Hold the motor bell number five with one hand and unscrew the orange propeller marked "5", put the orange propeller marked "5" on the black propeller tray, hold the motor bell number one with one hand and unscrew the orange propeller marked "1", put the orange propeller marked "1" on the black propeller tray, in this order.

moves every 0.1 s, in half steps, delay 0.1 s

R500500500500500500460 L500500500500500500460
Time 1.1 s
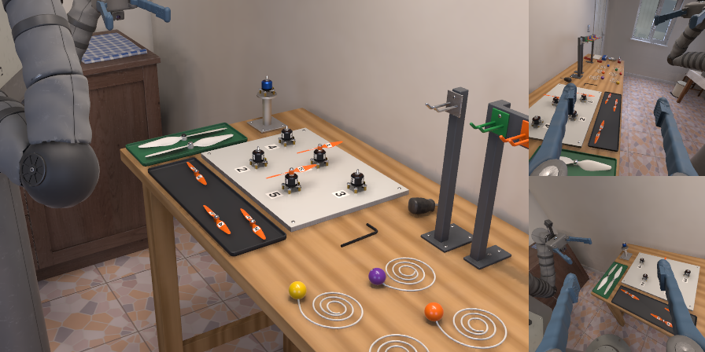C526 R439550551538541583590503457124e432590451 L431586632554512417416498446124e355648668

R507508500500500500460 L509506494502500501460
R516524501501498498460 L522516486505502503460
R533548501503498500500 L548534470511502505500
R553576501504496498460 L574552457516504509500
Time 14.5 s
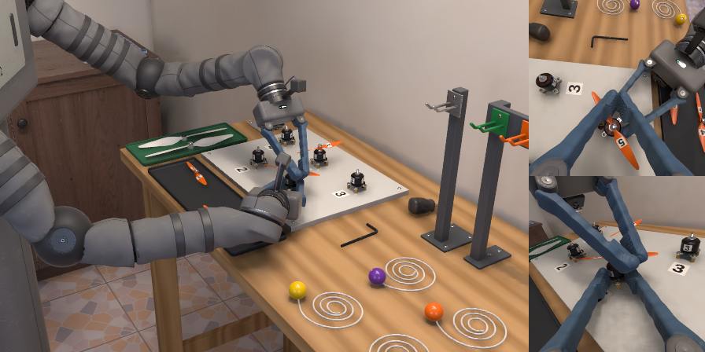C526 R513659572525522594597500475024e416639489 L521652566529574439410500457000e432624647

L485502595
L444500580
L414500540
L403500498
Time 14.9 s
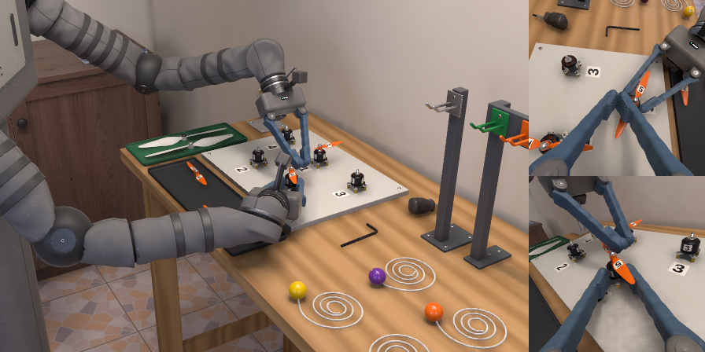C526 R513659572525522594597500475024e416639489 L518652578530573439410500456000e429625654

L421500449e467532501
L450500418
L490500413
L521500424
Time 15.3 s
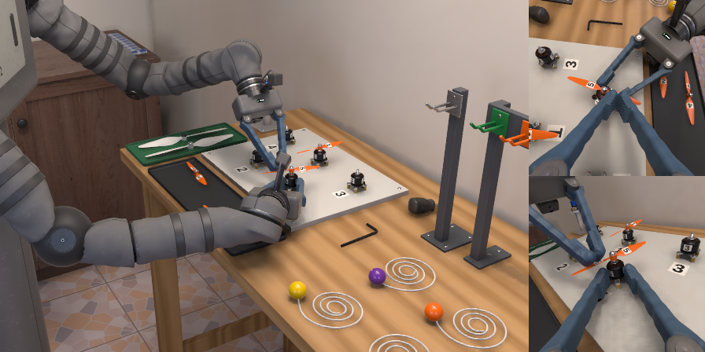C526 R513659572525522594597500474024e417639489 L507651569530573439410500456000e423630656

L537500450
L538496470
L524480487
L508464499500500500532
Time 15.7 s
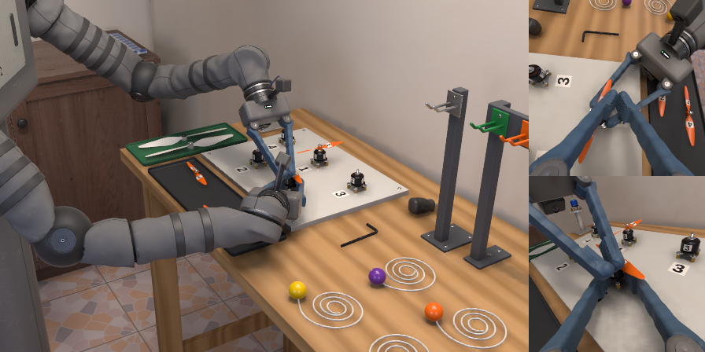C526 R513659572525522594597500475024e416639489 L511651563530574439410500456000e427629650

L506462519
L512470538
L517484546e499490522
L516492543
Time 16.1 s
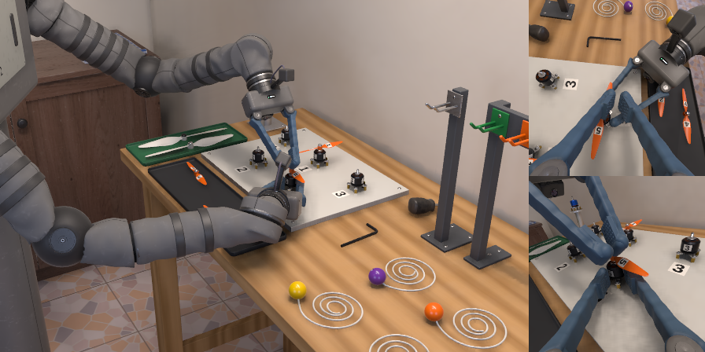C526 R513659572525522594597500475024e416639489 L513646567530574439410500456030e430625652

L511498530
hold
hold
hold
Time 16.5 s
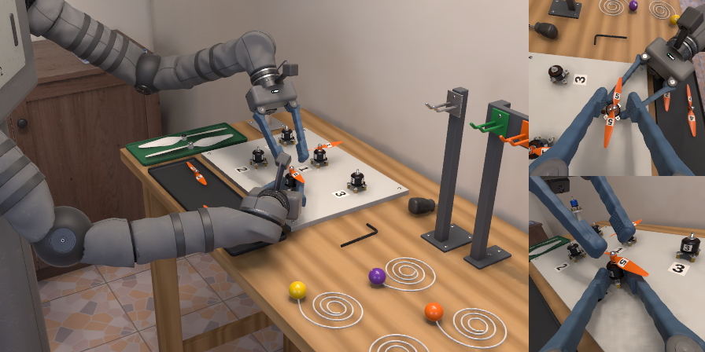C526 R513659572525522594597500475024e416639489 L515646570530574439410500456032e429625654

hold
L500504503500502500500
L500510503500506500500
L500518503500510500500
L502522501500512500500
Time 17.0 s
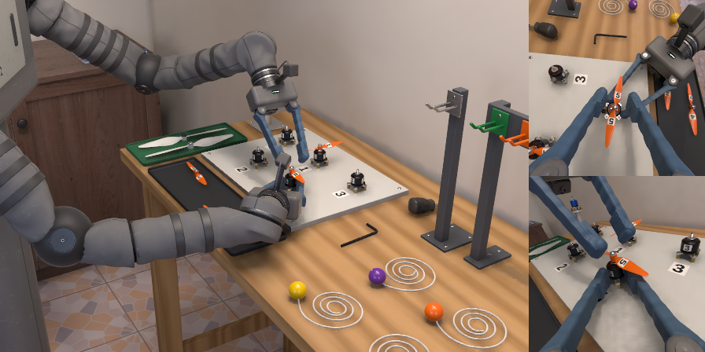C526 R513659572525522594597500475024e416639489 L515647571528574438409500458032e429625654

L502522501500512500500
L500518500500510500500
L500512500500508500500
hold
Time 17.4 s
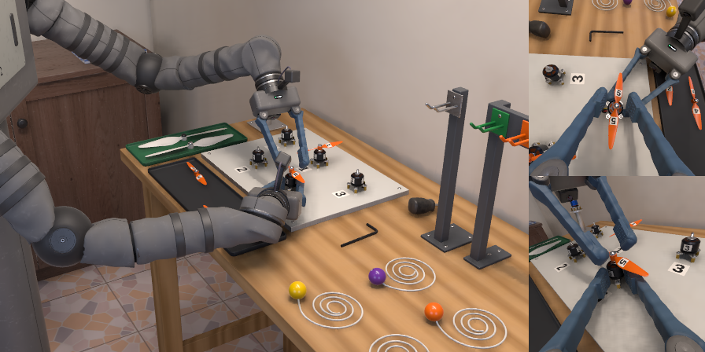C526 R513659572525522594597500475024e416639489 L515649571525574437407500463032e430624654

hold
L502502501500500500475
hold
hold
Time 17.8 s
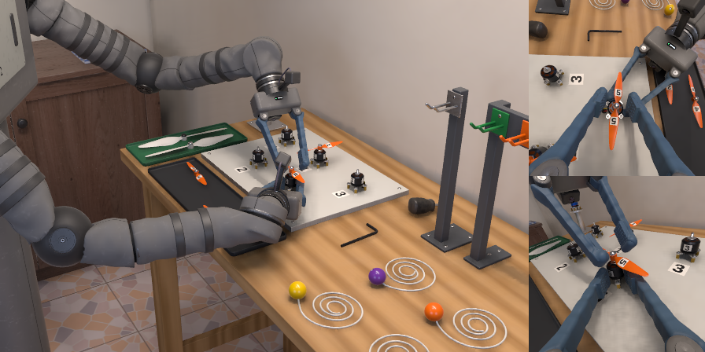C526 R513659572525522594597500475024e416639489 L515650571524574437406500465032e430624654

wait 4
L502500501500500500497
L502500501500500500497
L502500501500500500497
L502500501500500500497
L502500501500500500497
L502502501500500500497
L502502501500500500497
L502502501500500500497
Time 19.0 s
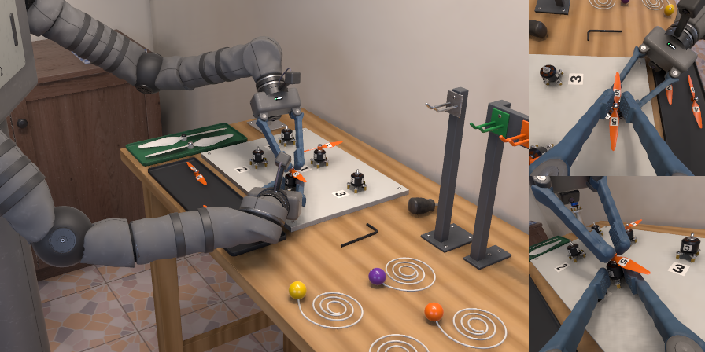C526 R513659572525522594597500474024e416639489 L515650571524574437406500465010e430624654

L502502501500500500497
L502502501500500500497
L502502501500500500497
L502502501500500500497
L502502501500500500497
L502500501500500500497
L502498501500500500497
L502494501
L502488501
L502486501
hold
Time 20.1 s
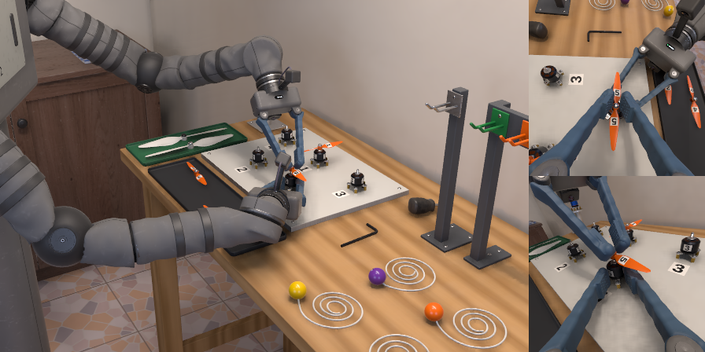C526 R513659572525522594597500474024e416639489 L515648571524574437406500465010e431624654

L499494502
hold
hold
hold
R500500503500500500512 L497490500
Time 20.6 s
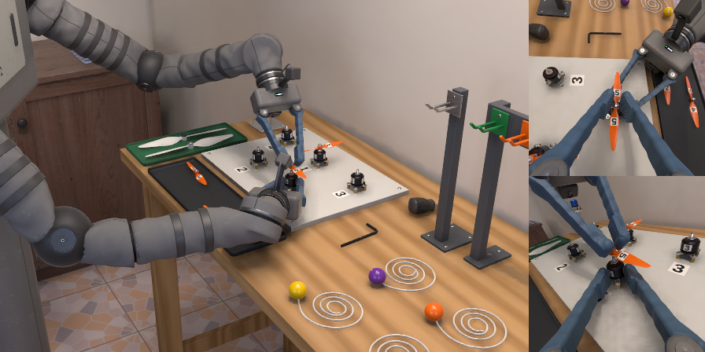C526 R513659572525522594597500474024e416639489 L515648571524574437406500465010e431623654

R500500497 L492478501
R498498486 L471462507500498500500
R493494471 L446454511500496500500e479508534
R486486446 L414458515500492500497
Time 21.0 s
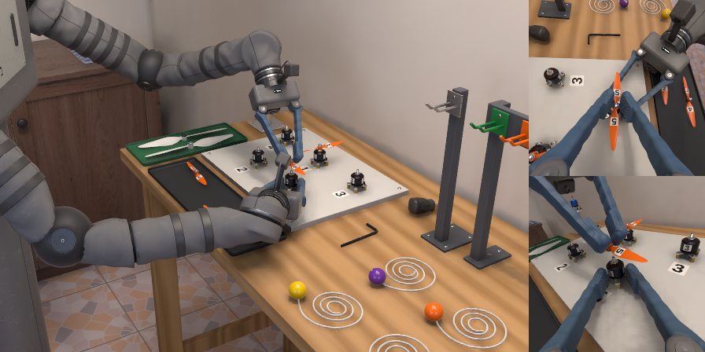C526 R513659572525522594597500475035e416639489 L513645571524573437406500465010e431623655

R480472425 L387470518500492500497
R477452418 L370486521500490500500
R480434425500502500464e473498437 L362496523499490502500e416536563
R490422461492510504500e483496454 L359502523499490502500e411536560
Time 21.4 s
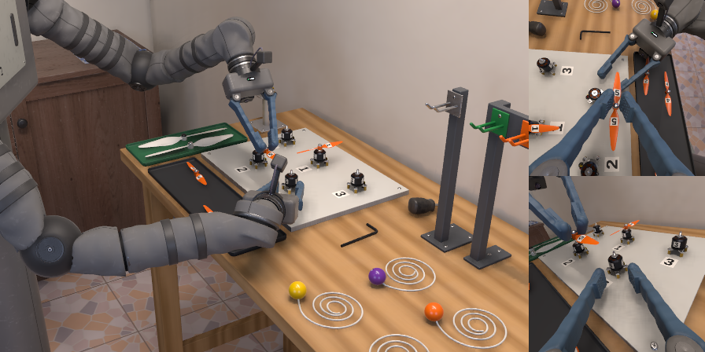C526 R511656562525523594597500474036e413639481 L499640574528573438408501460010e423626664

R503420502483518510500e497492473 L359506523499490502500e409532556
R516422543475528514500e517484493 L362512523500492503500e408526555
R524424570471532517500e538476512 L366522521500492503500
R528432586469536517500e554470531 L379546520500492503500
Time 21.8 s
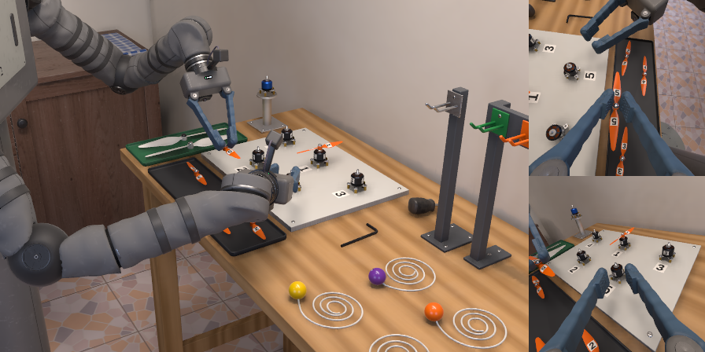C526 R510644559531530590594502467015e412638475 L477640578531573439411501455010e409632673

R531442595469538517500e566462552 L397566518500490500500
R533468599467538519500e571462569 L422582514500492500500
R534492602467538519500e575452577 L443584509500494500500
R534516605469538517500e578440577 L467572506
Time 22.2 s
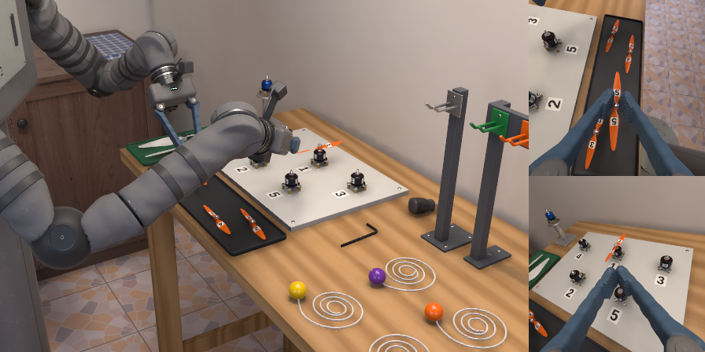C526 R515635573542548577586504450000e421633482 L460648581534573441413500450010e392636679

R534528602470536515500e579430575 L480554503
R528530586474530513500e570428564 L493532503
R521524564479524509500e555436551 L497516500
R514516536e534456531
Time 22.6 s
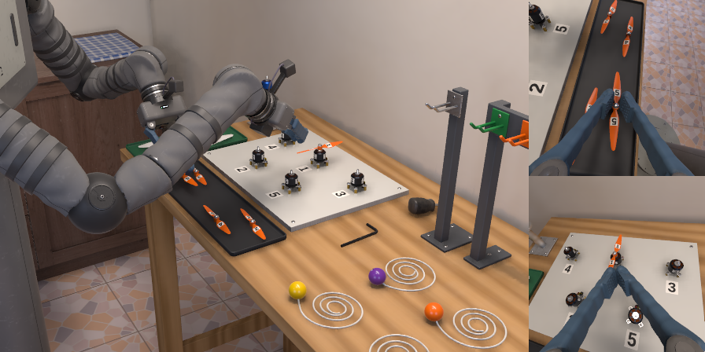C526 R520639589550564559575502434000e433624493 L456658582535573442414500449010e383639680

hold
hold
hold
hold
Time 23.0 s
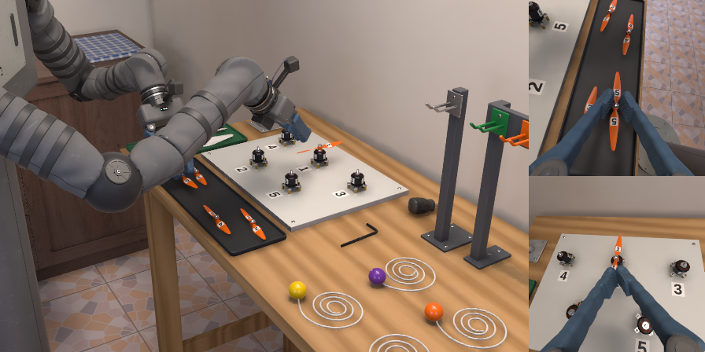C526 R521641594552568552571500430000e437618497 L456659582535573442414500449010e383639680

L500502500
L500506500
L500510500
L500514500
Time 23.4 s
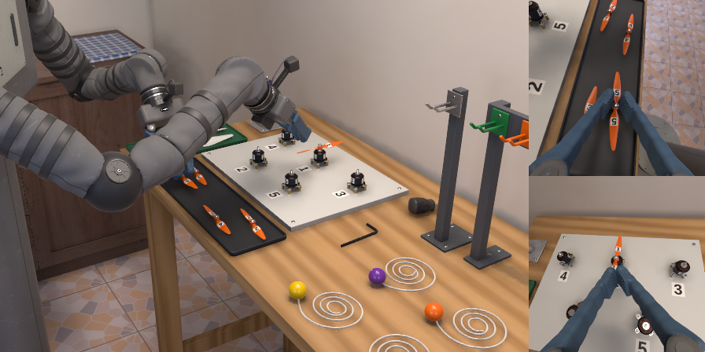C526 R521641594552568552571500430000e437618497 L456659582535573442414500449010e382639680

L500514500
L500514500
L500512500
L500510500
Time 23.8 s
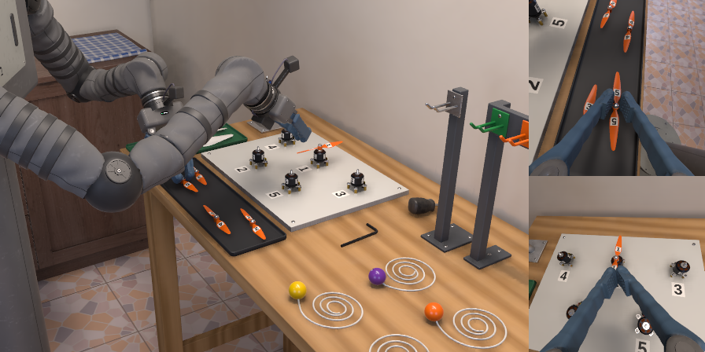C526 R521641594552568552571500430000e437618497 L456661582535573442414500449010e381640680

L500508500
hold
hold
hold
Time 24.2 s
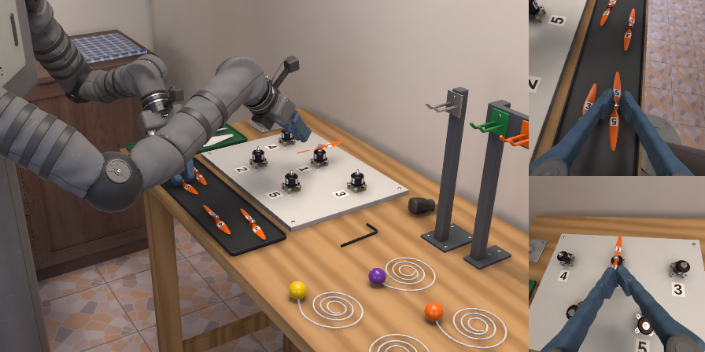C526 R521641594552568552571500430000e437618497 L456663582535573442414500449010e381640679

L500500500500500500508
hold
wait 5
L500490500
L500474500
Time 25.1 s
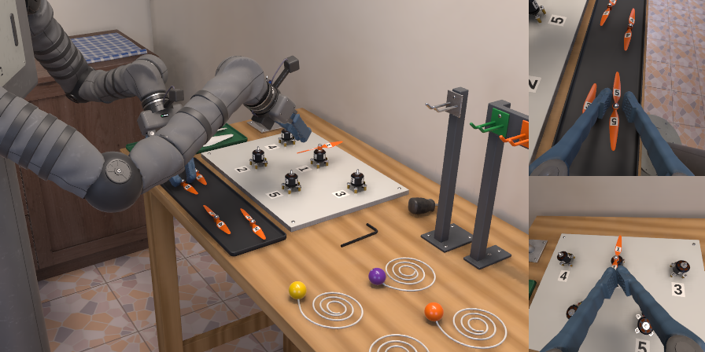C526 R521641594552568552571500430000e437618497 L456663582535573442414500449018e381640679

L499446502
L500422503500500500503
L513404495501498496500
L531396483501498491500
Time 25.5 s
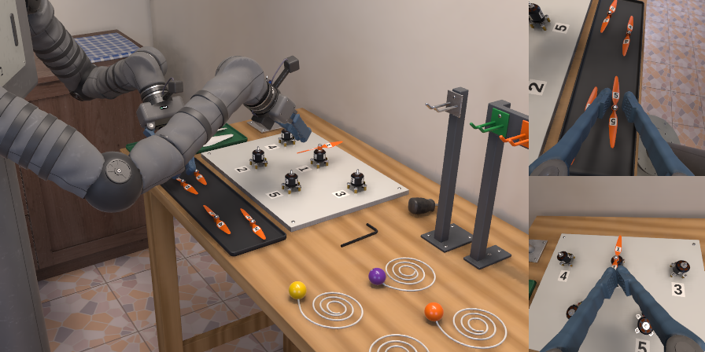C526 R521641594552568552571500430000e437618497 L456654582535573442414500449018e386637681

L558400463501498484500
L580408446502496480500
L596420440502496477500e623464457
L601432446501494474500e614442480
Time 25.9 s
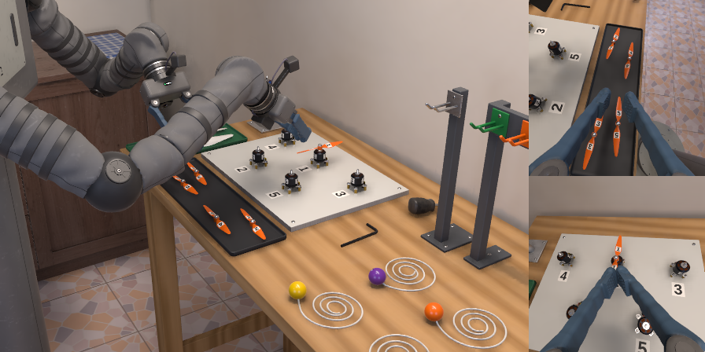C526 R521641594552568552571500430000e437618497 L465639576542571443415508448021e403634675

L603456482493488475500e558456504
L598482520484482477500
L594510561473476479500
L591530590468472480500
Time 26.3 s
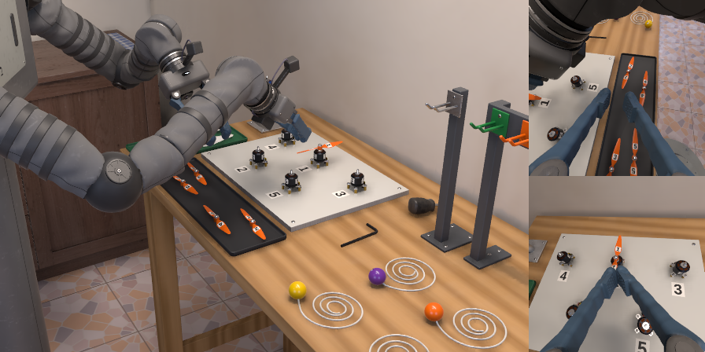C526 R521641594552568552571500430000e437618497 L479633572552565444419516443021e411629675

L590544609466470479500
L588548618466470479500
L589550621466470479500
L588550622466470479500
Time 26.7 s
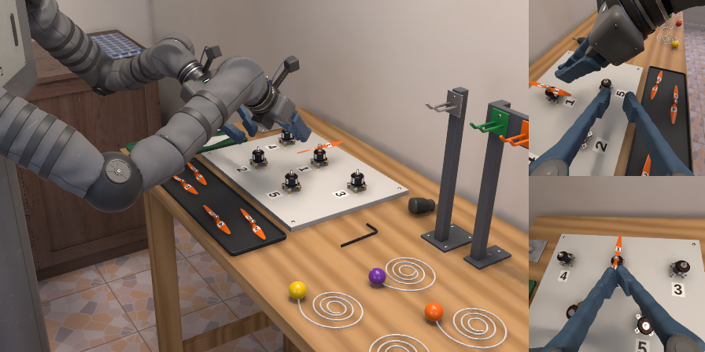C526 R521641594552568552571500430000e437618497 L493637586566549443430512430021e395635679

L586550621465468480500
L581548618467470481500
L569540600473474483500
L554532580479478488500
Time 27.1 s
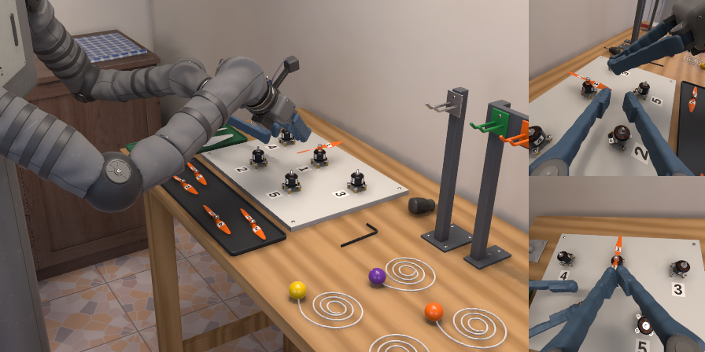C526 R521641594552568552571500430000e437618497 L506645604578532446442505419021e384640679

L533520550
L518512527493492495500
hold
L502502504
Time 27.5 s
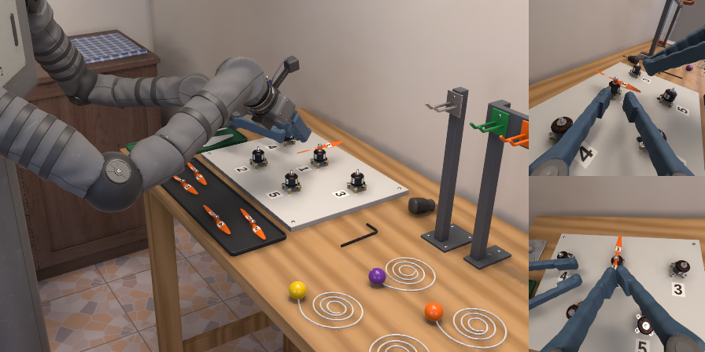C526 R521641594552568552571500430000e437618497 L513649614584523451449500414021e381641678

hold
hold
R502500501 L504514498
R505502503e507488497 L509528494
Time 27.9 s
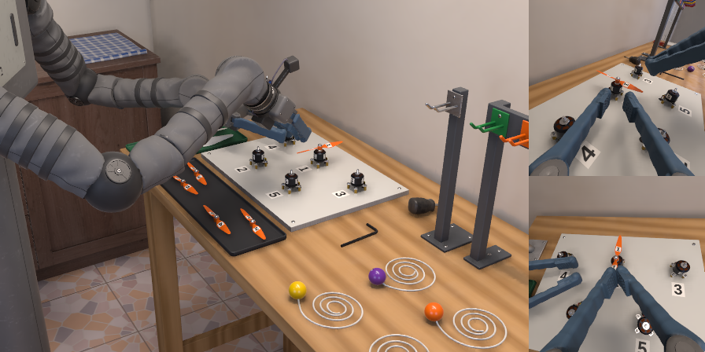C526 R521641594552568552571500430000e437618497 L513649614584522451450500414021e381641677

R509506504e511484498 L517546490
R515508503e513480499 L524554487
R519512504e512482504 L533550481
R525512506e513480506 L544536475
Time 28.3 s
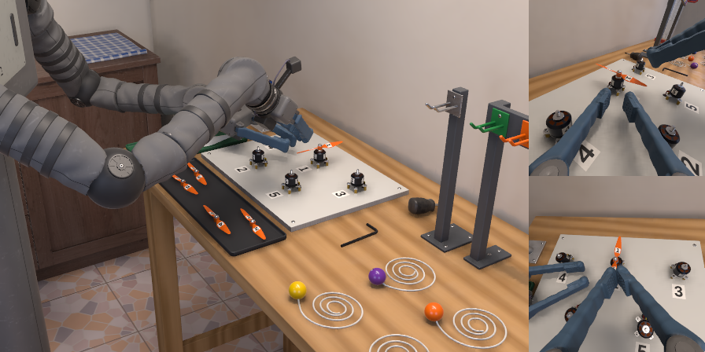C526 R523642594552568552571500430000e439616497 L517656612584522451450500414021e384642676

R530514509e515476510 L552520471
R533518509e518472513 L556510469
R533516509e517472514 L552506471
R531516507e514476515 L542506475
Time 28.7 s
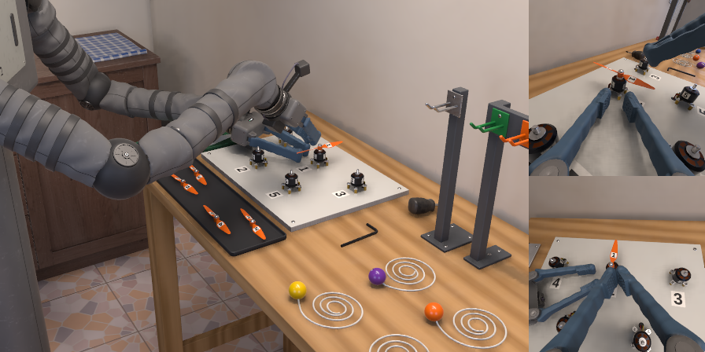C526 R528644596552568552571500430000e441612499 L525659607584522451450500414021e392642671

R527514507e510482517 L533504481
R523512506 L524504487
R518508503 L517502490
R512506504 L512502494
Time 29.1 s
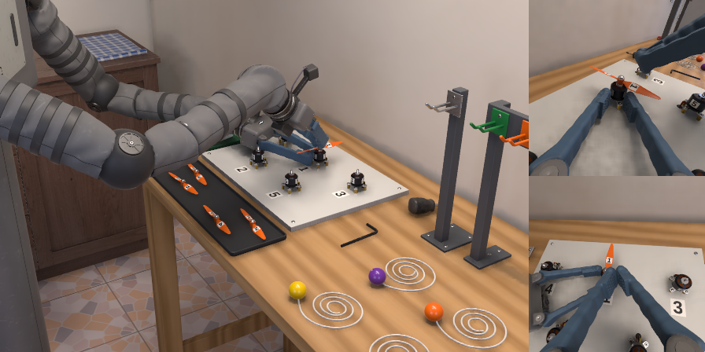C526 R532646597552568552571500430000e442610501 L529659605584522451450500414021e396642668

hold
R506502502
hold
L508502496500500500493
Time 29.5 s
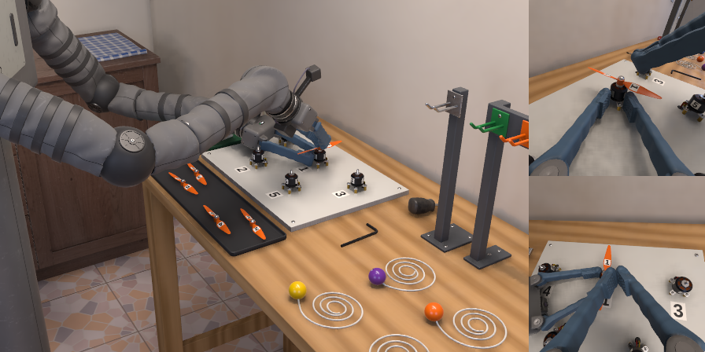C526 R533646597552568552571500430000e443609502 L529660605584522451450500414022e396642668

hold
hold
hold
hold
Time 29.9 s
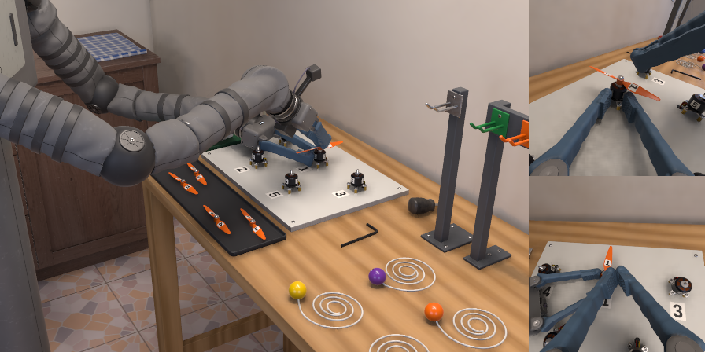C526 R533646597552568552571500430000e443609502 L529660605584522451450500413018e396643667

hold
R501518498 L510502497500500500495
R507532500
R531538515
R556530532
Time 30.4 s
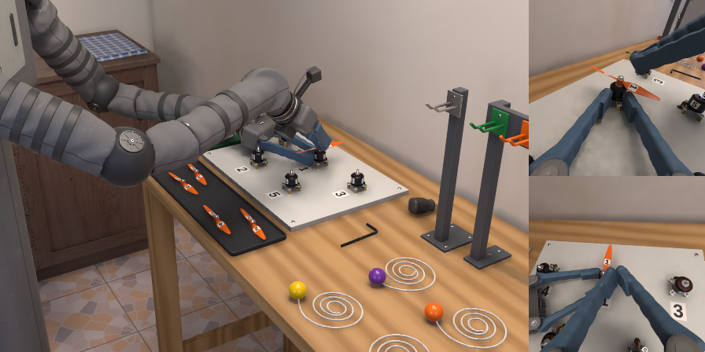C526 R533648597552568552571500430000e442610503 L529660605584522451450500414018e396642668

R555520541
R538510544
R518504544
R506500548
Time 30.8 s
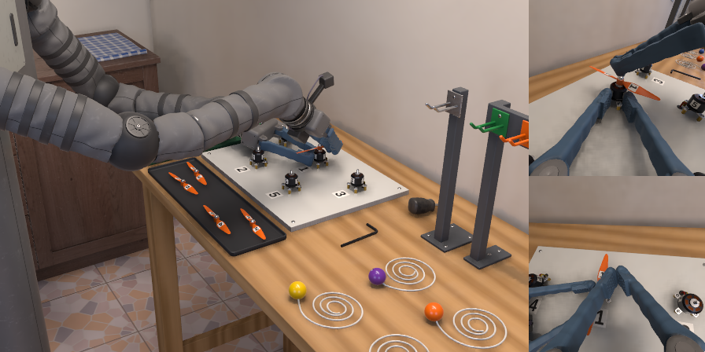C526 R540652602551568552571500430000e443607514 L529660605584522451450500414018e396642668

R491498555
R471500563e498490530
R439502552
R417500527e501516447
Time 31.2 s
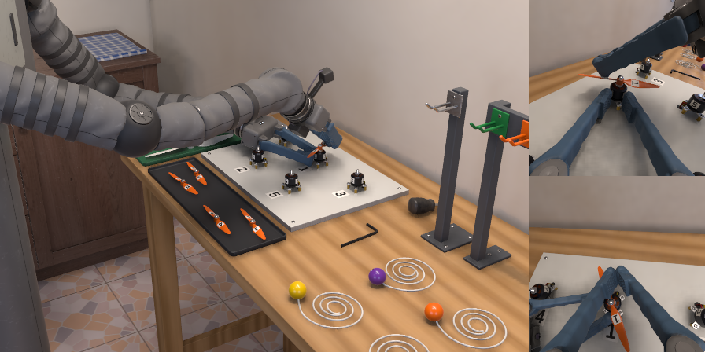C526 R539652611552568552571500430000e443605521 L529660605584522451450500414018e396642668

R408500485e502522403
R420502444e501520381
R457506411500500503500
R500506400
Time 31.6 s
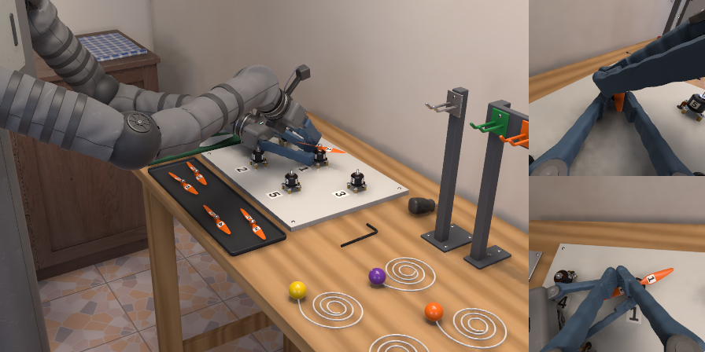C526 R527651611553568552571499429000e443607510 L529660605584522451450500414018e396642667

R549506417
R584504447
R597504497
R589500543
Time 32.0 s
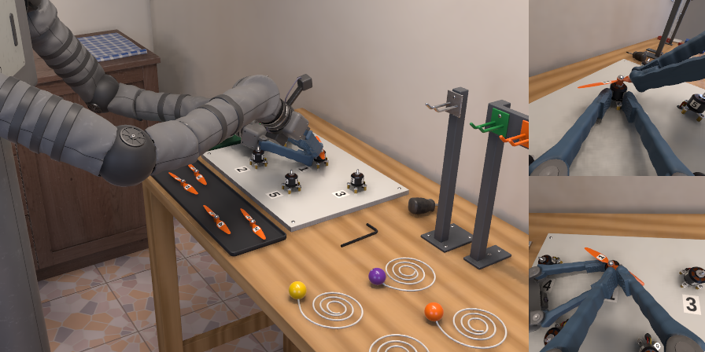C526 R531652598552568552571500429000e444607500 L529660605584522451450500414018e396642667

R553500581
R510500597
R458500588
R423498561
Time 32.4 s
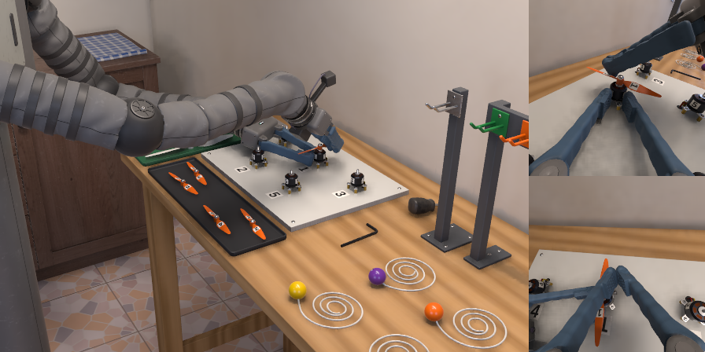C526 R540652608551568552571501430000e445601519 L529660605584522451450500413018e396642667

R406500512
R410500464
R441502424
R480504403
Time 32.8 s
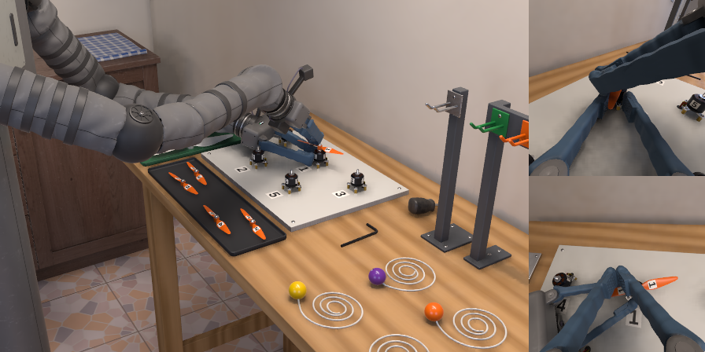C526 R529651612552568552571500429000e444605511 L529660605584522451450500414018e396642667

R531504407
R571504430
R596504475
R598502525
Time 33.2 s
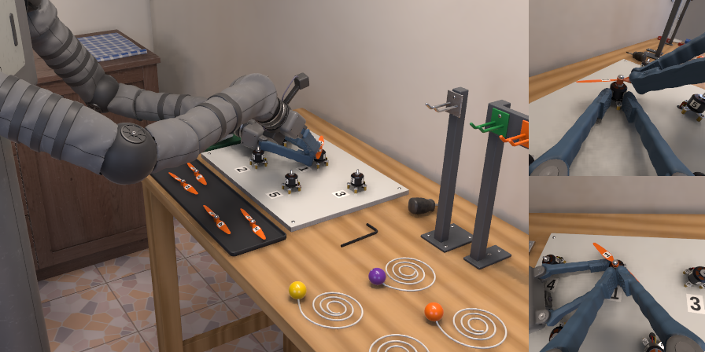C526 R529652598552568552571500429000e444606499 L529660605584522451450500413018e396642667

R569500568
R529500594
R478498594
R436498574
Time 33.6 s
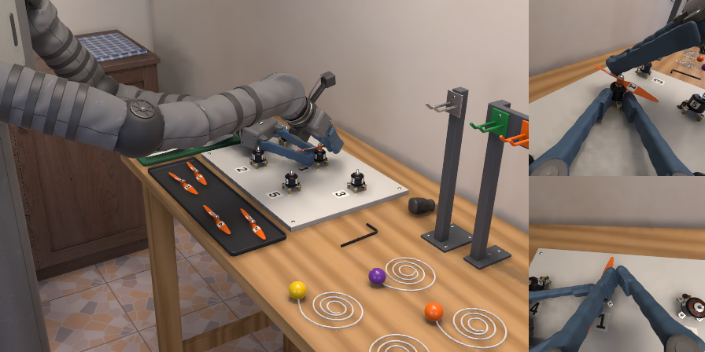C526 R541652605551568552571501430000e446601515 L529660605584522451450500413018e396642667

R411500530
R404502484e493540409
R426502438
R461502409
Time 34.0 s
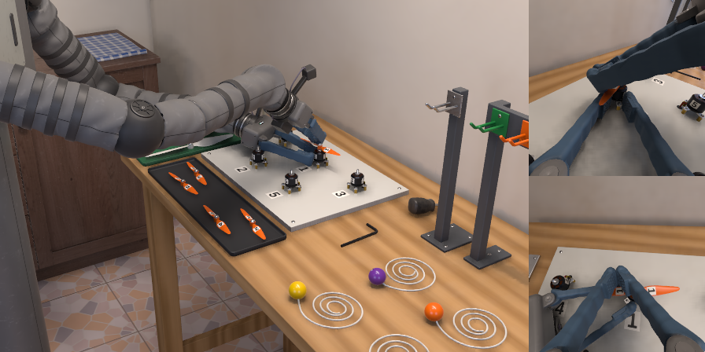C526 R530651613552568552571500429000e445603513 L529660605584522451450500414018e396642667

R513502404
R557502418
R589502460
R598502503
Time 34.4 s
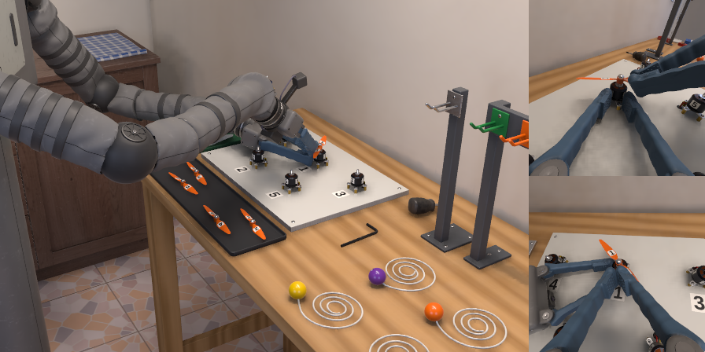C526 R529652598552568552571500429000e444605499 L529660605584522451450500414018e396642667

R576500541
R549500556
R524500546
R511502530
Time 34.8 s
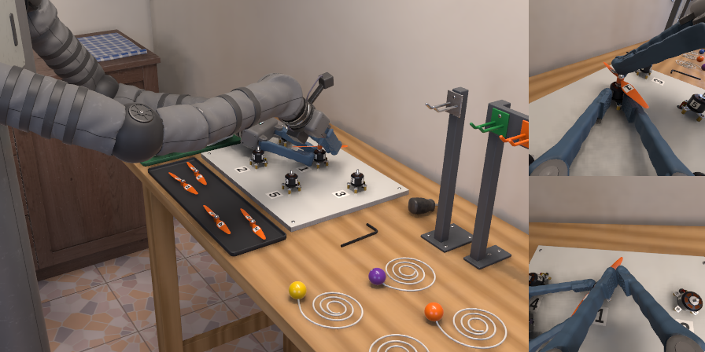C526 R540652602551568552571501430000e446602511 L529660605584522451450500413018e396642667

hold
R502502504
hold
hold
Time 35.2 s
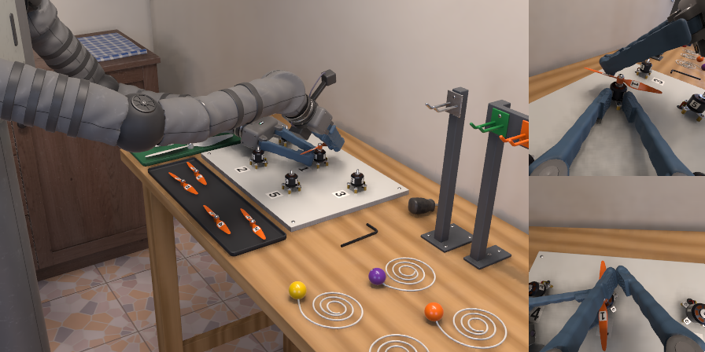C526 R541652605552568552571500429000e446600516 L529660605584522451450500413018e396642667

hold
hold
R503502500
hold
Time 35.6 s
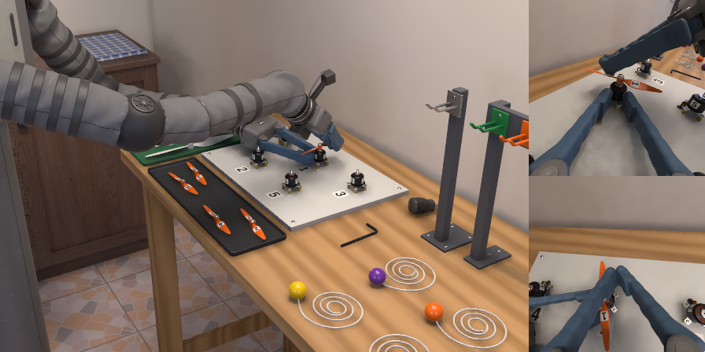C526 R541652606552568552571500429000e446601516 L529660605584522451450500413018e396642667

hold
hold
R500502514
R494502530
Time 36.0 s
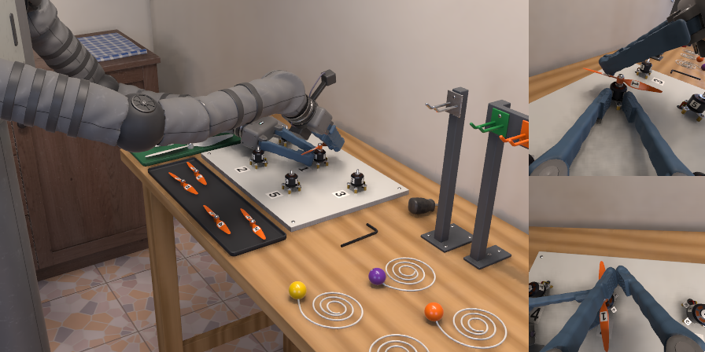C526 R541652606552568552571500429000e446601516 L529660605584523451450500413018e396642667

R478500548
R459500552
R429500535
R409500507
